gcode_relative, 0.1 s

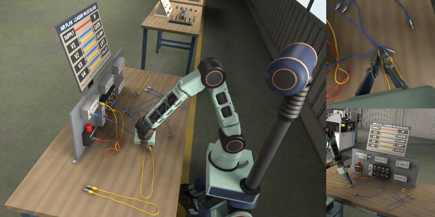R 431 -39 24, 6 -50 -87, -99 -14 0, 12. Base. Camera 290 886 955, 6 -81 -59, -98 -15 11

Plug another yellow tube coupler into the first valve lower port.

G91 G1 X-0.8 Y6.5 Z14.7 A0.4 B0.1 C1.0 S0.4
